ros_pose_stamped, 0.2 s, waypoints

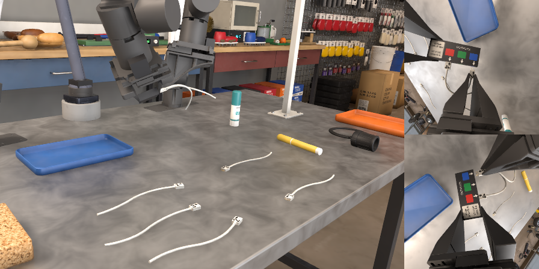R 344 -87 139, -3 48 -88, 55 74 39, 39. L 309 -1 139, 9 -27 -96, -72 65 -25, 10. Camera 876 -595 288, -58 76 -30, 78 62 6
right_pose: {position: {x: 0.3444, y: -0.0872, z: 0.1393}, orientation: {x: -0.273, y: -0.930, z: -0.233, w: 0.085}}
right_gripper: {position: 0.0393}
left_pose: {position: {x: 0.3091, y: -0.0009, z: 0.1393}, orientation: {x: 0.393, y: -0.908, z: 0.145, w: 0.011}}
left_gripper: {position: 0.0097}

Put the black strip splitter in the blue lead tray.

right_pose: {position: {x: 0.3444, y: -0.0880, z: 0.1389}, orientation: {x: -0.272, y: -0.930, z: -0.235, w: 0.081}}
right_gripper: {position: 0.0292}
left_pose: {position: {x: 0.3111, y: -0.0045, z: 0.1394}, orientation: {x: 0.389, y: -0.910, z: 0.143, w: 0.016}}
left_gripper: {position: 0.0001}
